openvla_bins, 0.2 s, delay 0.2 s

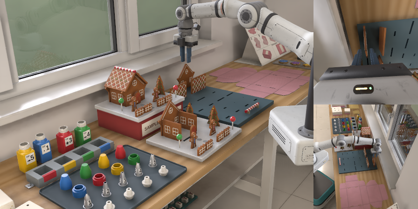R 141 -217 1851, 4 93 36, 76 20 -62, 24. Base. Camera 639, -4 -93 -36

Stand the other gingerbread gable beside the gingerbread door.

128 139 132 128 128 128 56 128 128 128
